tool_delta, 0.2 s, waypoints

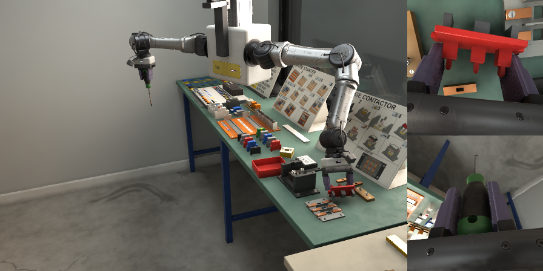R -324 449 1811, 0 100 0, -92 0 38, 31. L 436 721 1112, 2 87 -50, -100 2 -1, 69. Base. Camera 763, -3 40 92, 100 7 0

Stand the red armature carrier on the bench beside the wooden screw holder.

R500500500500500500469 L509495491502489515490
